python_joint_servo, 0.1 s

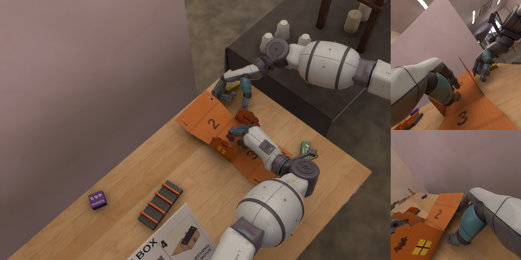R joints 100 60 -69 64 144 -56 -12, 865 -406 20, -15 83 -53, 98 18 0, 49, tips 21 11 153, 22 106 155, 8 54 93. L joints 128 -1 -111 99 5 -87 111, 767 -304 48, 69 -12 -71, -70 14 -70, 9, tips 22 -43 153, 30 -73 155, 6 -73 155. Torso joints 274. Base. Camera 478 259 1192, 32 -40 -86, -85 -51 -8
right.servo_j([1.749, 1.044, -1.205, 1.124, 2.510, -0.974, -0.213])
right.gripper.move(0.049)
right.move_thumb(0.021, 0.011, 0.153)
right.move_index(0.022, 0.106, 0.155)
right.move_middle(0.008, 0.054, 0.093)
left.servo_j([2.226, -0.017, -1.945, 1.736, 0.093, -1.524, 1.932])
left.gripper.move(0.009)
left.move_thumb(0.022, -0.043, 0.153)
left.move_index(0.030, -0.073, 0.155)
left.move_middle(0.006, -0.073, 0.155)
torso.move(0.274)
base.move(0.000, 0.000, 0.000)

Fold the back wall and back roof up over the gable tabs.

right.move_thumb(0.022, 0.011, 0.153)
left.servo_j([2.221, -0.017, -1.947, 1.736, 0.089, -1.525, 1.933])
left.move_thumb(0.022, -0.044, 0.153)
left.move_index(0.030, -0.073, 0.154)
